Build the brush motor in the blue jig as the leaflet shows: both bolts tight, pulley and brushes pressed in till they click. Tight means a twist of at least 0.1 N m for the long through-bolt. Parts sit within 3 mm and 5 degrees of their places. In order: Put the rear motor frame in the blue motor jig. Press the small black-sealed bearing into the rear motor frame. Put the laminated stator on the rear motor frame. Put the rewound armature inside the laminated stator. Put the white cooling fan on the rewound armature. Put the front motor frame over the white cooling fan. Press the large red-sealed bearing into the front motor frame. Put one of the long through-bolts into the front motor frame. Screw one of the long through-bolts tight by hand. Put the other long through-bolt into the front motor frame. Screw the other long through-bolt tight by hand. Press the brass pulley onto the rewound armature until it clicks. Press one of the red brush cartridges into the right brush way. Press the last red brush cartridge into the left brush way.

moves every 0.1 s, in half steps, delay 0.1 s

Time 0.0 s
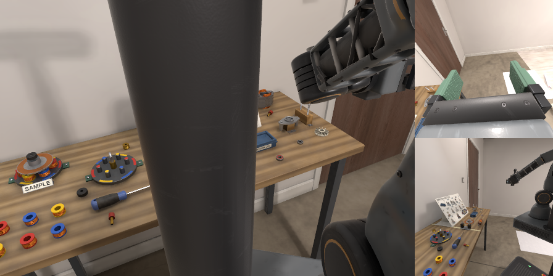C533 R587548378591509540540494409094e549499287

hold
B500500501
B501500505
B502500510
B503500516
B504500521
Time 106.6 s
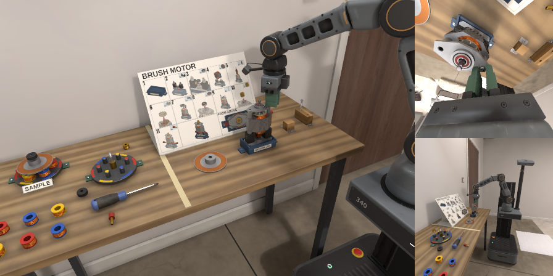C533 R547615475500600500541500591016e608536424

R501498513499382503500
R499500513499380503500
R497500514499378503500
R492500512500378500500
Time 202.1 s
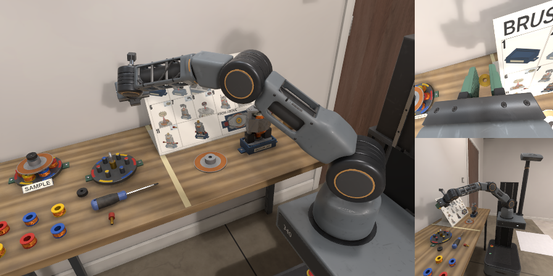C533 R434602481477557579596501527022e519562406

R623494495499530498500
R627496493500532500500
R629496492500534500500
R631496492499534498500
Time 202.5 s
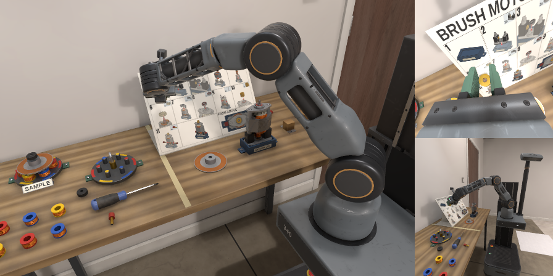C533 R460601480494557582600501506022e532547402

R629498492499532498500
R628498491499532498500
R628496491499532498500
R626496491500532500500
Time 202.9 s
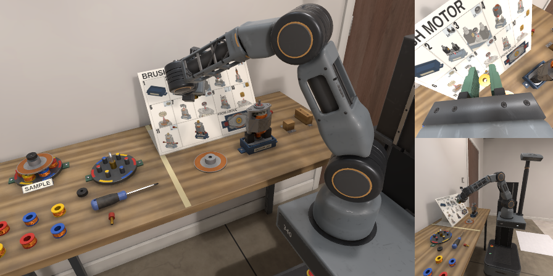C533 R487600478514557581599501483022e544538398

R626496491500532500500
R614498492499530498500
R598498492499526498500
R571500495500518500500
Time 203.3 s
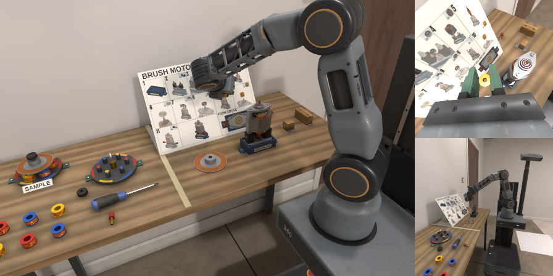C533 R512599476531557576593501462022e556533394

R546500496500512500500
R522500500
hold
R500500500500502500500
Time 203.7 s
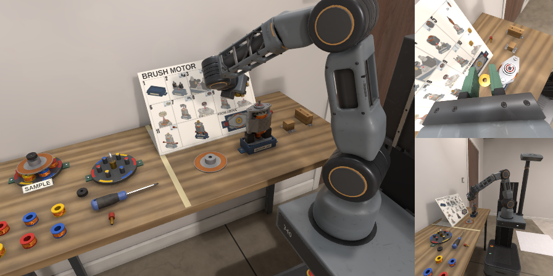C533 R520599476536557574589501455022e560531392

hold
hold
R515502500
R530506499
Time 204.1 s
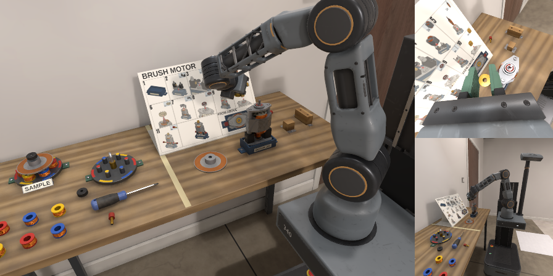C533 R520599476537557573589501455022e560531392

R547508498
R555510497
R559510497
R553510498499500498500
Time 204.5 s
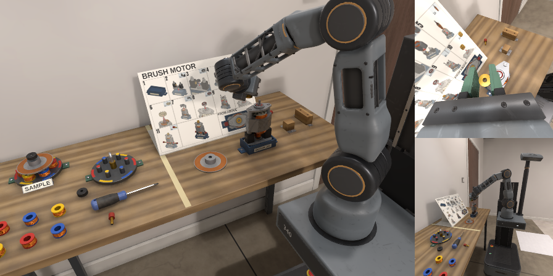C533 R531601475537557573589501455022e565530390

R536512498
R519512499
R508508499
hold
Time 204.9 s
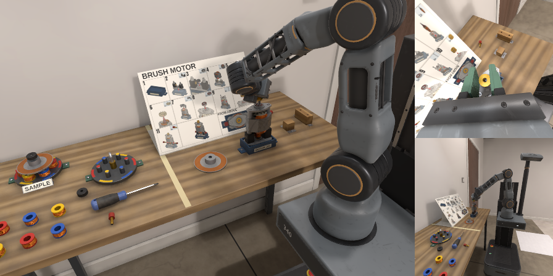C533 R538604475537557573589500455022e568529388

hold
hold
R498506501
R498512501
R498514501
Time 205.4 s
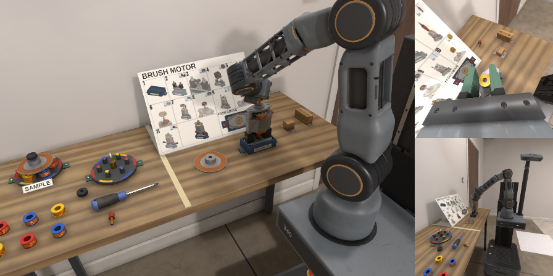C533 R538604475537557573589500455022e568529388

R500512500
hold
hold
hold
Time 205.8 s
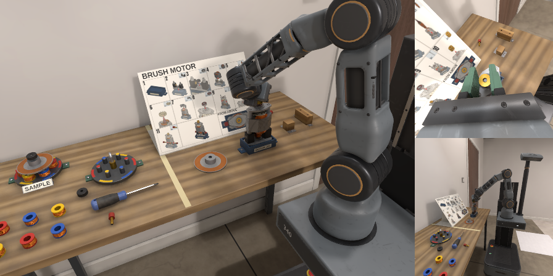C533 R538606475537557573589500455022e567530389

R500504500
R500510500
R501514502
R502512504
R502518504
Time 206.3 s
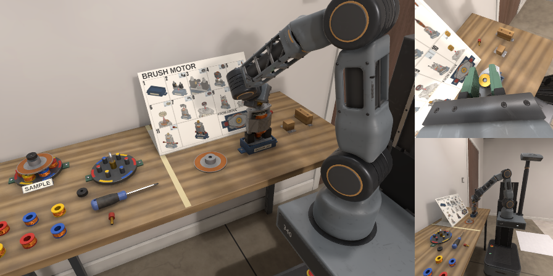C533 R538607475537557573589500455022e566530390

R502522504
R502524504
R502526506
hold
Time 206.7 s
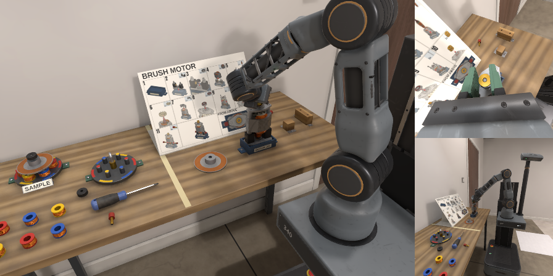C533 R538608476537556574589501454023e566530390

hold
R501516502
R500508500
R497502499
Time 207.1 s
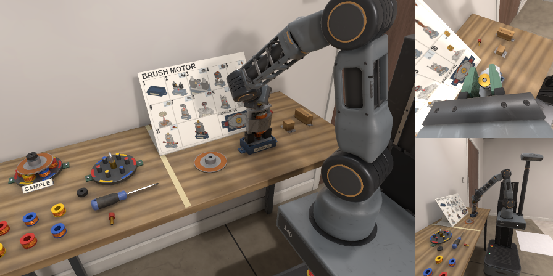C533 R538608476537556574589501455022e566530390

R497498497
R497496497
hold
R497496499498498501500
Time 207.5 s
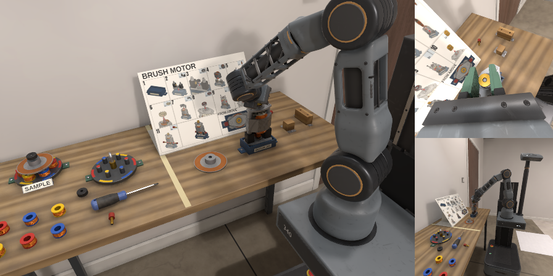C533 R538608476537557573589500455022e566530390

hold
hold
R497496497500500500511
hold
hold
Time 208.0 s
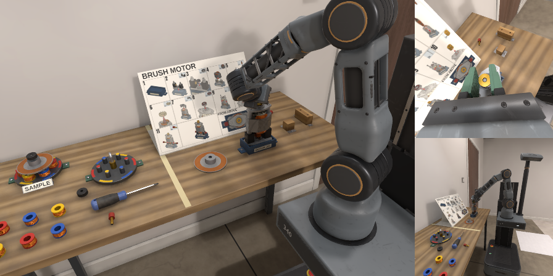C533 R538608475537557573589500455022e566530390

hold
hold
R503502501
hold
hold
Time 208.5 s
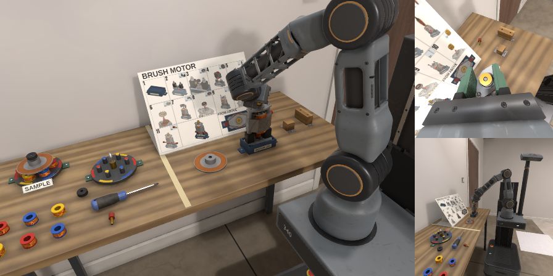C533 R537608475537557573589500455033e566530390

hold
R494486492
R488474481498500501500
R472474468496498502500
